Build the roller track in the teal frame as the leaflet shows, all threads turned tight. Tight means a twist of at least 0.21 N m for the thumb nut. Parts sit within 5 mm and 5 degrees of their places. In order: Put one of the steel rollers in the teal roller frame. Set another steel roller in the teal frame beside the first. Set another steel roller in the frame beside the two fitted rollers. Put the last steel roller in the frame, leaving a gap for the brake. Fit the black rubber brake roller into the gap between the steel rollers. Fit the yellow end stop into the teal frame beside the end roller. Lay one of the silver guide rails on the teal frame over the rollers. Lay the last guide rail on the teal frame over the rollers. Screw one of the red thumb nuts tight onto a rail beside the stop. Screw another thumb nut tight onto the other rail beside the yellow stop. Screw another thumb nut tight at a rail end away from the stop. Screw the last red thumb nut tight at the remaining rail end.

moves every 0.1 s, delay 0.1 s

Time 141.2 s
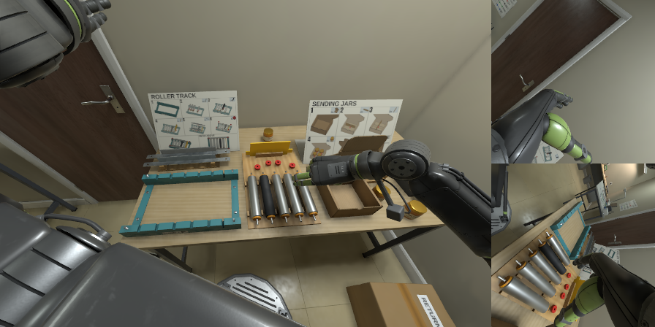C548 R558605324506588546400508498096t515488623i523606624m506606625r490540566l479539560e622580249 L453501345549497587587502451096t515512623i521394624m504394625r487393622l472396602e383529287 E520548

R499504488491500501500
R499502492494500501500
R500501495
hold
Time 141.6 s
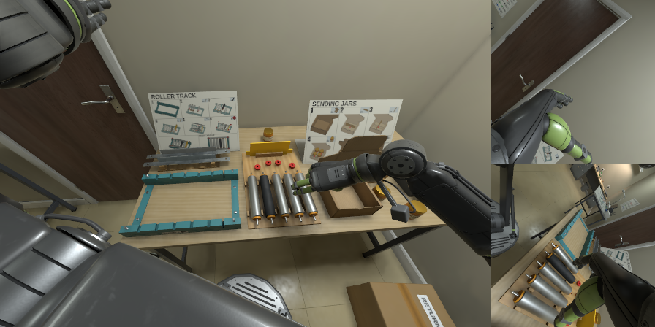C548 R557607319504594535400506497096t515488623i523606624m506606625r490540566l479539560e622580249 L453501345549497587587502451096t515512623i521394624m504394625r487393622l472396602e383529287 E520548

hold
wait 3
R500498498
hold
hold
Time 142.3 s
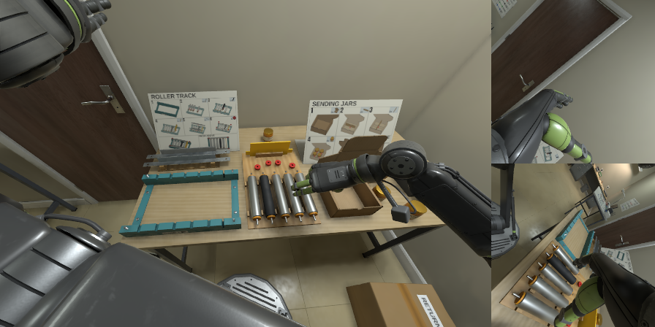C548 R557607319504594535400505497096t515488623i523606624m506606625r490540566l479539560e622580249 L453501345549497587587502451096t515512623i521394624m504394625r487393622l472396602e383529287 E520548

hold
R504507504497499502500t500509501i500487501m500491500
R508517510494499503500t500512501i500485501m500488500
R511527516491499504500t500513501i501487500m500488500
R513532520490498506500t500512500i501489500m500488500
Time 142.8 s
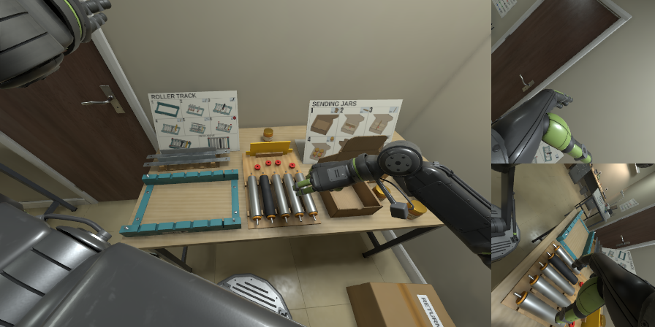C548 R559612322501596530400502496082t515498624i523592625m506597625r490540566l479539560e620583252 L453501346549497587587502451096t515512623i521394624m504394625r487393622l472396602e383529287 E520548

R514534521489498506500t500513500i500488500m500488500
R513533520490498506500t500512500i500489500m500488500
R511529517491498505500t500505500i500495500m500494500
R510524514492499504500t500504500i500498500m500495500
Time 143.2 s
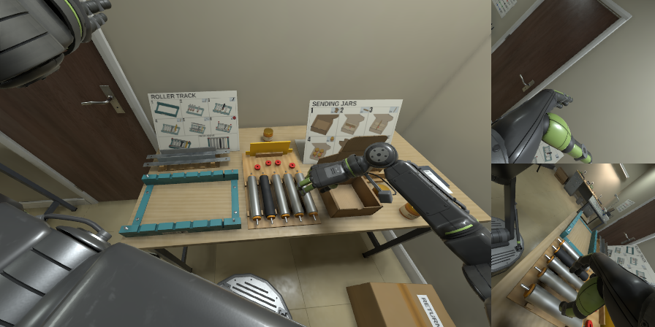C548 R564627330490599514401491493054t515512624i524579625m506582625r490540566l479539560e612587259 L453501345549497587587502451096t515512623i521394624m504394625r487393622l472396602e383529287 E520548

R508517511495500503500t500503500m500496500
R506512507497500501500t500501500i500498500m500499500
R504506503498500500500t500509499i500494499m500495499r500500498l500501498
Rt500503500i500498500m500498500r500500499l500500499
